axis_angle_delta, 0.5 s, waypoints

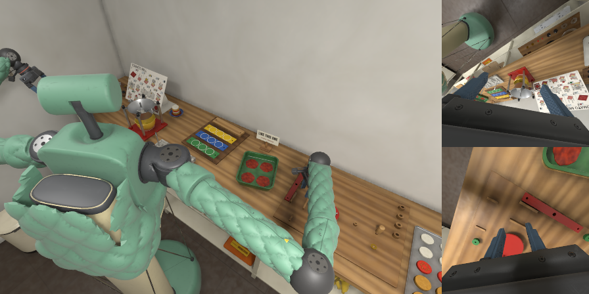R 267 -798 145, -2 4 -100, 96 27 -1, 42. L 519 639 424, 12 -41 -90, 96 29 0, 110. Base. Camera -454 -516 1098, 70 13 -70, 17 -99 -1

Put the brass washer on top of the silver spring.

right position: -9.0 -17.2 -4.7; rotation: -0.22 -0.04 -0.97 6.5
left position: 0.0 0.0 0.0; rotation: 0.51 0.86 0.05 0.1
base: 0.0 0.0 0.0
